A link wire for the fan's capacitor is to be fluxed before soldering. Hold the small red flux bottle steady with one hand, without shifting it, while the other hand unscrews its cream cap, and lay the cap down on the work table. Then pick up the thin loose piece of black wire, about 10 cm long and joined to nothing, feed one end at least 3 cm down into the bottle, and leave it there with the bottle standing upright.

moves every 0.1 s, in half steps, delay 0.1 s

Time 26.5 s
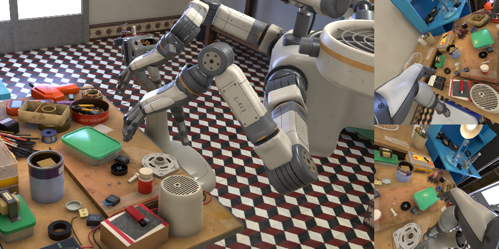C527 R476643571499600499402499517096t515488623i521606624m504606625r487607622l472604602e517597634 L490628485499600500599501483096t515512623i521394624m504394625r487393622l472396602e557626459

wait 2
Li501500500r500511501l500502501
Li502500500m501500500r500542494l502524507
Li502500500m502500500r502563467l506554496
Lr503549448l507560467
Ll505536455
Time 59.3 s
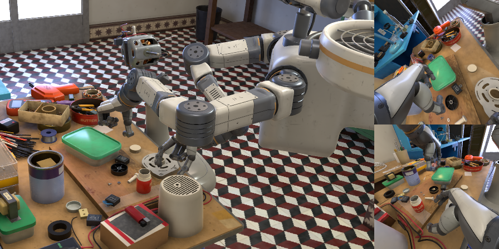C527 R499686547456570444419496559059t515510624i524583625m506583625r490540566l479539559e514631614 L460670558500600500575500434023t516481607i517429608m506456574r490460566l479461559e514618480

L476500375500496500500t501491500i501510500e553496449
L476502373500496500500i501505500
L474506376t500494500i500503500
L466524381499498498500t500498500
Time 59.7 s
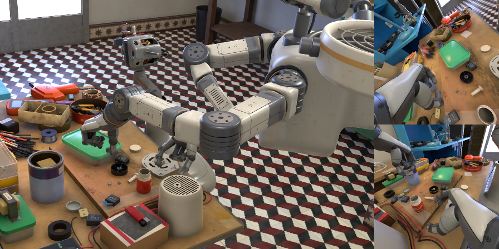C527 R499686547456570444419496559059t515510624i524583625m506583625r490540566l479539559e514631614 L454670534500600501577501436008t517471607i518439608m506457574r490460566l479461559e523617472

L457542392t500500498i501507497m500500499r500500499l500500499
L453556414500500500500t500501499i500501499m500500501r499500500l500500501
L457560440t501497498i501503498m500500499r500500499l500500501
L464552461t501490496i501507496m500500497r500500497l500500498
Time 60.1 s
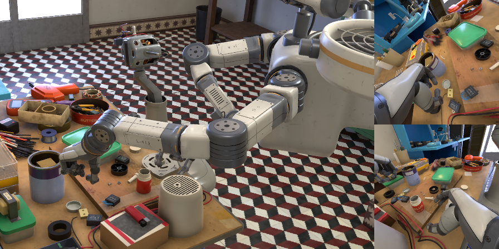C527 R499686547456570444419496559059t515510624i524583625m506583625r490540566l479539559e514631614 L445678511501600501578500437004t517469606i519443607m506457574r490460566l479461559e525620471

L477538480t500499500i500500501m500499500r501500500l501500500
L487520492t500501502i499495503m500500502r500500501l500500501
Li499494503m500500502
hold
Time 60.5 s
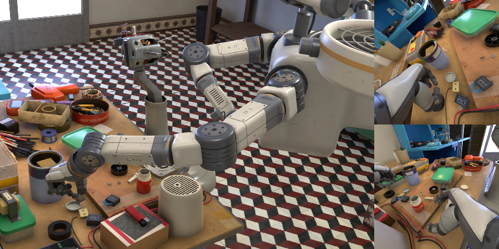C527 R499686547456570444419496559059t515510624i524583625m506583625r490540566l479539559e514631614 L440687505501600501578500437000t518465605i519443607m506456574r491460565l479461559e521625475

hold
L499522498
L497544497
L494556496
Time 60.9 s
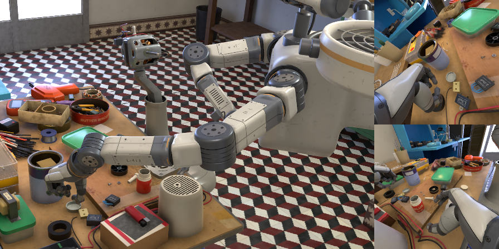C527 R499686547456570444419496559059t515510624i524583625m506583625r490540566l479539559e514631614 L439689505501600500578500437002t518465606i518440608m506456574r490460566l478461560e520625475

L495556497
L497550499
L500540500
L500530500e494508508
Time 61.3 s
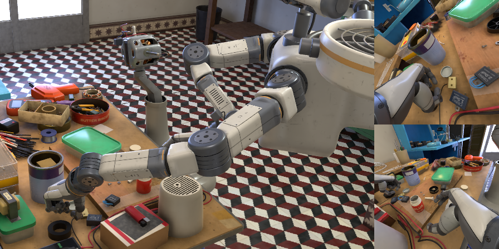C527 R499686547456570444419496559059t515510624i524583625m506583625r490540566l479539559e514631614 L439700504501600500578500437002t518465606i518440608m506456574r490460566l478461560e518631479

L499522498
L500512500
hold
hold
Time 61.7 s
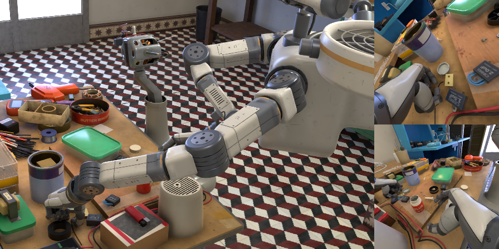C527 R499685547456570444419496559059t515510624i524583625m506583625r490540566l479539559e514631614 L439705504500600500578500437002t518465606i518441608m506456574r490460566l478461560e517633480

L500498500t499500501
L501492502500500500500
L505494503
L509498501
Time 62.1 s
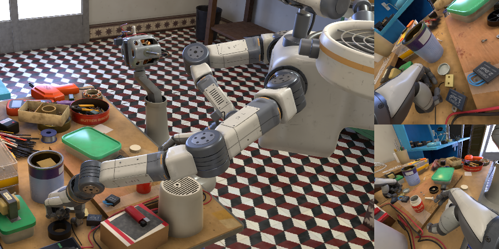C527 R499686547456570444419496559059t515510624i524583625m506583625r490540566l479539559e514631614 L439704505500600500578500437002t517466607i518440608m506456574r490460566l478461560e518632480

L506508500
L502512499
L500508500
L500506500
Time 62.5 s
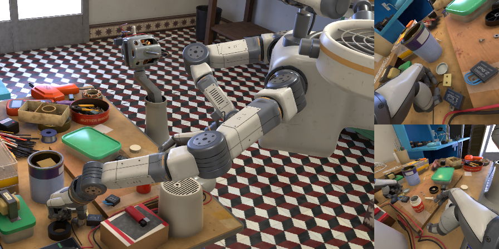C527 R499686547456570444419496559059t515510624i524583625m506583625r490540566l479539559e514631614 L440705505500600501578500437002t517465607i518441607m506457574r490460566l478461560e519632479

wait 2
Lt500496500i500504501
L500508500
Li500505500
Lt500498500i500505500
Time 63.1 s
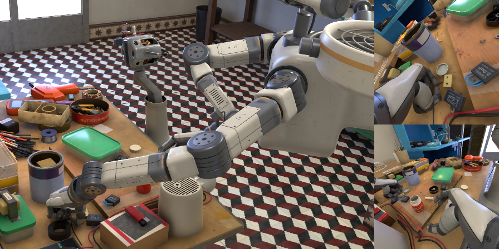C527 R499686547456570444419496559059t515510624i524583625m506583625r490540566l479539559e514631614 L439705505500600501578501437000t517462606i519444608m506457574r490460566l478461560e518633479

hold
Lt500497500i500504500
Lt500496500i500504500
Lt500496500
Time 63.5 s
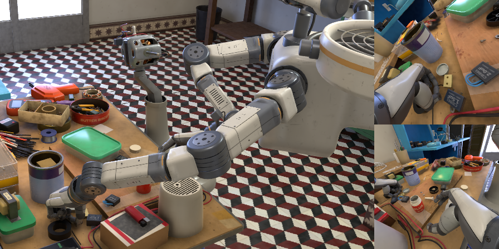C527 R499686547456570444419496559059t515510624i524583625m506583625r490540566l479539559e514631614 L439705505500600501578501437000t517460607i519448608m506457574r490460566l478461560e518633479

Lt501495500i501504499
Lt501498499i501502499
Lt501496497i501504497m500500498r500500498l501500498
L504508499t501495496i501506496m500500497r500500497
L504500499i501506497m500500497r500500497l501500497
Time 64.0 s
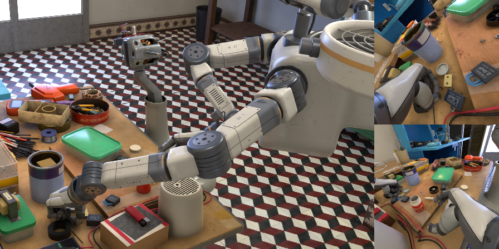C527 R499686547456570444419496559059t515510624i524583625m506583625r490540566l479539559e514631614 L439705505500600501578501437000t518459607i520448608m506457573r490460565l479461559e518633479

L504492499m500500497r500500497
L502482499m500500497r500500497l501500497
L500474500i500505497m500500497r500500497
L500456500m500500497r500500497l500500498
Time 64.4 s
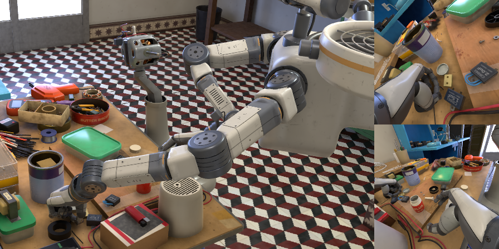C527 R499686547456570444419496559059t515510624i524583625m506583625r490540566l479539559e514631614 L440703505500600500578500437000t518460607i520449608m506457569r490460562l479461556e519631478

L500438500m500500497r500499497l500500498
L500424500m500500497l500500498
L500420500m500500497r500499498l500499498
L501432502m500499498
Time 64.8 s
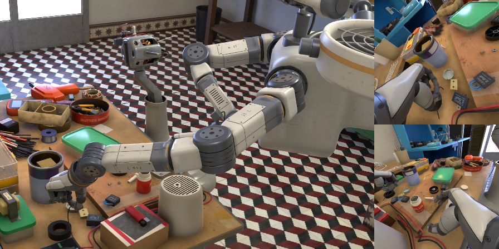C527 R499686547456570444419496559059t515510624i524583625m506583625r490540566l479539559e514631614 L440688505500600500578500437000t518460607i520449608m506456565r491459558l479461553e521625474

L501452502r499499499l500499499e504478494
L500478500m500499499l500499499e499482498
Lr499499499e500494500
Lr500498499l500499499
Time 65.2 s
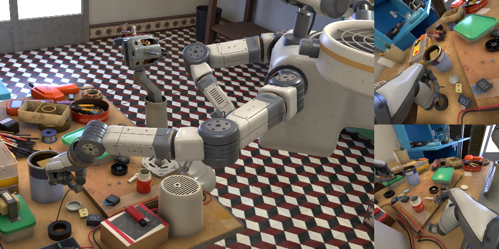C527 R499686547456570444419496559059t515510624i524583625m506583625r490540566l479539559e514631614 L440680505500600500578500437000t518460607i520449608m506455563r490458557l478459551e522621474

hold
L500500500
hold
hold
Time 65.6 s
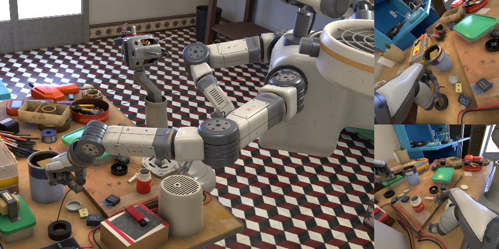C527 R499686547456570444419496559059t515510624i524583625m506583625r490540566l479539559e514631614 L440680505500600500578500437000t518460607i520449608m506455563r490457556l478458551e522621474

hold
hold
hold
hold
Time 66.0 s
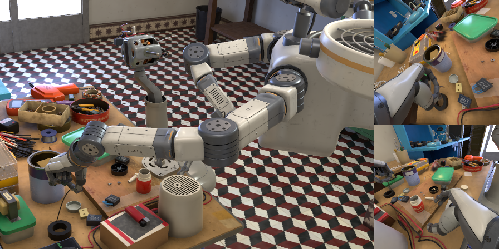C527 R499686547456570444419496559059t515510624i524583625m506583625r490540566l479539559e514631614 L440680505500600500578500437000t518460607i520449608m506455563r490457556l478458551e522621474

hold
hold
hold
hold
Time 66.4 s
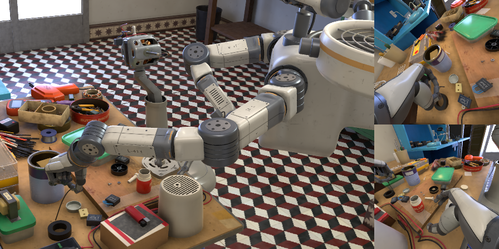C527 R499686547456570444419496559059t515510624i524583625m506583625r490540566l479539559e514631614 L440680505500600500578500437000t518460607i520449608m506455563r490457556l478458551e522621474

hold
hold
hold
hold
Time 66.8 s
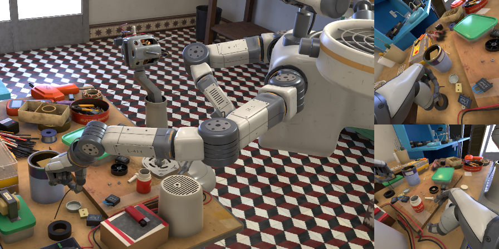C527 R499686547456570444419496559059t515510624i524583625m506583625r490540566l479539559e514631614 L440680505500600500578500437000t518460607i520449608m506455563r490457556l478458551e522621474

hold
hold
hold
hold
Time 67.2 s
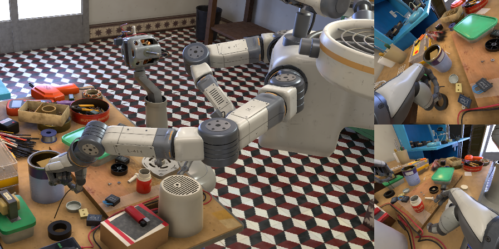C527 R499686547456570444419496559059t515510624i524583625m506583625r490540566l479539559e514631614 L440680505500600500578500437000t518460607i520449608m506455563r490457556l478458551e522621474

hold
hold
hold
hold
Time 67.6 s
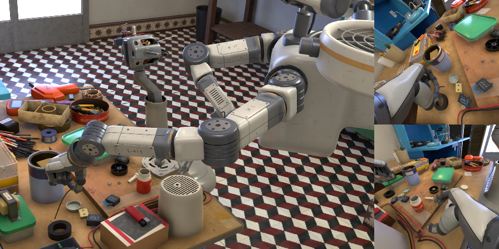C527 R499686547456570444419496559059t515510624i524583625m506583625r490540566l479539559e514631614 L440680505500600500578500437000t518460607i520449608m506455563r490457556l478458551e522621474

hold
hold
L508480506501502497500
L517458513503504495500
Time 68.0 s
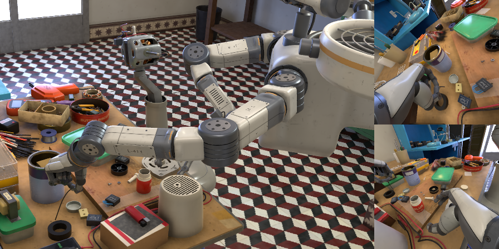C527 R499686547456570444419496559059t515510624i524583625m506583625r490540566l479539559e514631614 L440680505501600500578500437000t518460607i520449608m506455563r490457556l478458551e522621473

L528434522506506492500
L542420531508510487500
L562424543512514484500
L580432558514516479500
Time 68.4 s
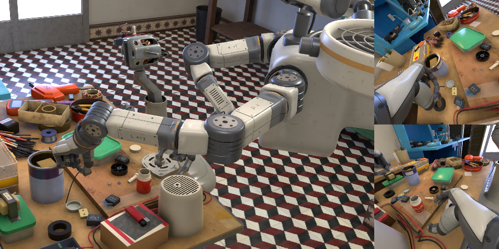C527 R499686547456570444419496559059t515510624i524583625m506583625r490540566l479539559e514631614 L448665510508600505574497433000t518460607i520449608m506455563r490457556l478458551e525617471

L589444566515518476500
L592454569515518476500
L588466564513516477500
L577480557512514479500
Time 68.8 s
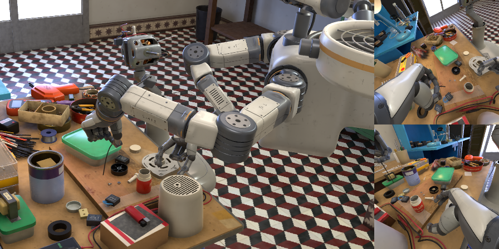C527 R499686547456570444419496559059t515510624i524583625m506583625r490540566l479539559e514631614 L468653524525596513564493424000t518460607i520449608m506455563r490457556l478458551e529615468

L567498550510510484500
L556514543507506489500
L542518533504504494500
L530516522503502497500
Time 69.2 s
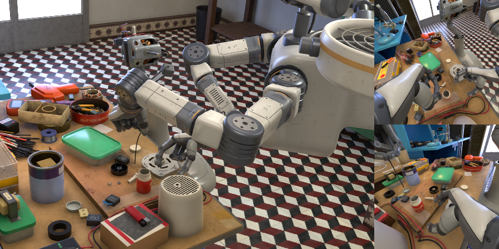C527 R499686547456570444419496559059t515510624i524583625m506583625r490540566l479539559e514631614 L482653534535592516558492419000t518460607i520449608m506455563r490457556l478458551e532616466

L516508510
hold
L500500500
hold
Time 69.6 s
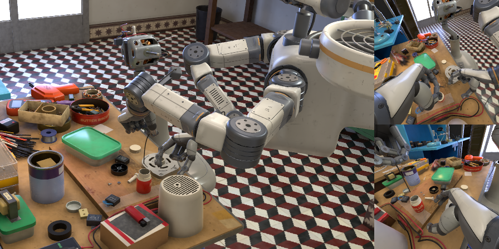C527 R499686547456570444419496559059t515510624i524583625m506583625r490540566l479539559e514631614 L485655536536592517558492419000t518460607i520449608m506455563r490457556l478458551e533616466

L501502502
Re500500500 L502514506e498494501
L503526510
L502530508
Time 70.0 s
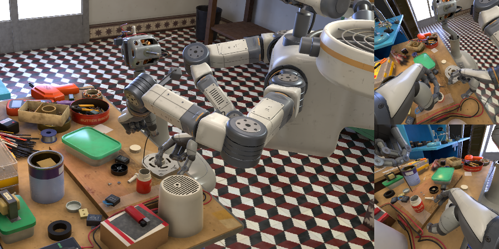C527 R499686547456570444419496559059t515510624i524583625m506583625r490540566l479539559e514631614 L486657537536592517558492419000t518460607i520449608m506455563r490457556l478458551e533616466

L502534506
L501536502
L499536498
L499536496
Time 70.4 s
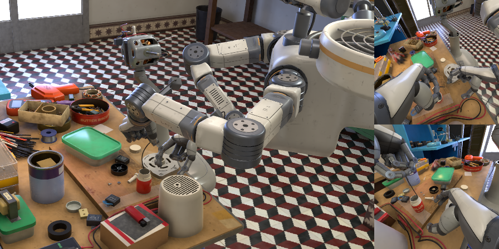C527 R499686547456570444419496559059t515510624i524583625m506583625r490540566l479539559e514631614 L486663538536592517557492418000t518460607i520449608m506455563r490457556l478458551e533617466

L499536496
L501536497
L499532496
L499528496
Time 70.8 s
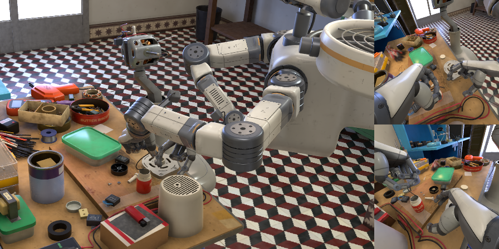C527 R499686547456570444419496559059t515510624i524583625m506583625r490540566l479539559e514631614 L486672537536592517557492419000t518460607i520449608m506455563r490457556l478458551e533619466

L497524497
hold
L500504500
hold
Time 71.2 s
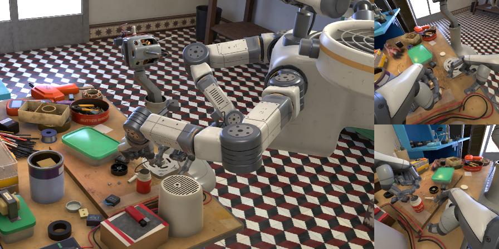C527 R499686547456570444419496559059t515510624i524583625m506583625r490540566l479539559e514631614 L486676537536592517557492419000t518460607i520449608m506455563r490457556l478458551e532620466

hold
L500482500
L501464502
L501454504
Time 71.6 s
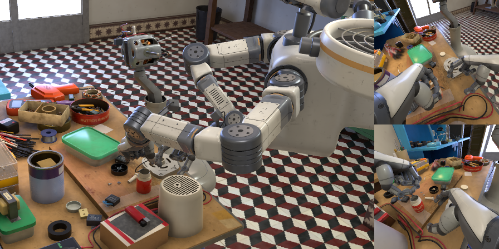C527 R499686547456570444419496559059t515510624i524583625m506583625r490540566l479539559e514631614 L486675537536592517557492419000t518460607i520449608m506455563r490457556l478458551e533619466

L501454504
L501458502
L501462502
L501470502
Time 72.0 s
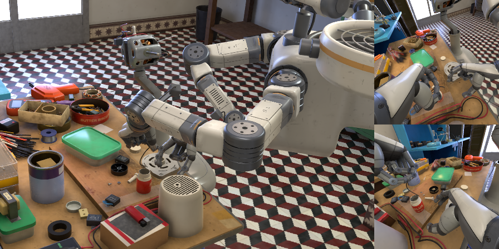C527 R499686547456570444419496559059t515510624i524583625m506583625r490540566l479539559e514631614 L486665537536592517558492419000t518460607i520449608m506455563r490457556l478458551e533618466

L501476502
L501486502
hold
hold
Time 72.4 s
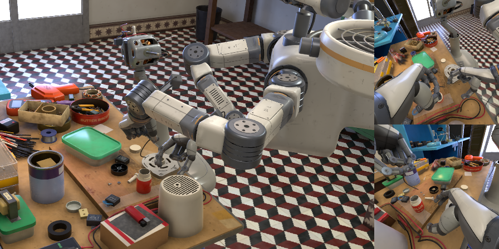C527 R499686547456570444419496559059t515510624i524583625m506583625r490540566l479539559e514631614 L486660538536592517558492419000t518460607i520449608m506455563r490457556l478458551e533617466

hold
hold
hold
hold
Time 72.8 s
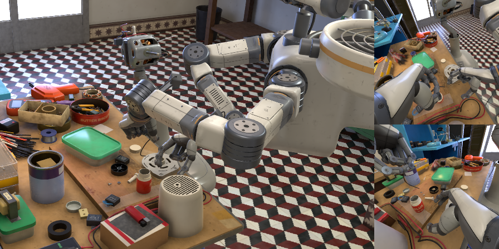C527 R499686547456570444419496559059t515510624i524583625m506583625r490540566l479539559e514631614 L486660538536592517558492419000t518460607i520449608m506455563r490457556l478458551e533617466

hold
hold
hold
hold
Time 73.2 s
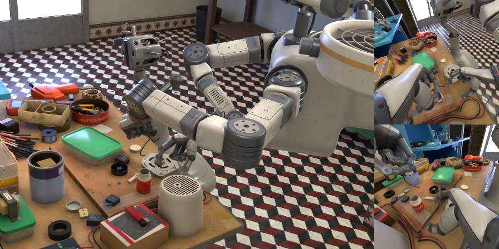C527 R499686547456570444419496559059t515510624i524583625m506583625r490540566l479539559e514631614 L486660538536592517558492419000t518460607i520449608m506455563r490457556l478458551e533617466

hold
hold
hold
hold
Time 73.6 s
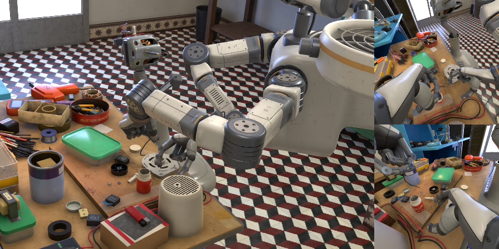C527 R499686547456570444419496559059t515510624i524583625m506583625r490540566l479539559e514631614 L486660538536592517558492419000t518460607i520449608m506455563r490457556l478458551e533617466

hold
hold
hold
hold
